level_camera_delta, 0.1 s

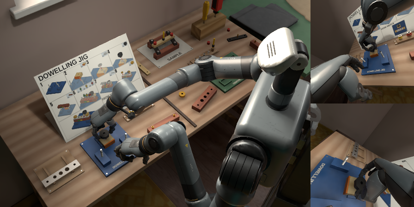R -195 1163 833, 0 100 0, -94 0 -34, 23, tips 15 17 123, 26 70 125, 6 45 63, -14 43 56. L -65 1102 683, 0 100 1, 93 0 -36, 69, tips 17 -6 124, 28 -91 125, 6 -92 124, -13 -41 66. Base. Camera 1226, 1 76 65, 100 -1 0

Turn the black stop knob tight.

R500496500500501500503t501497500i500504500m500500501r500500501 L536502547500504500491t500494500i500503500m500504500r500500500 B500500500
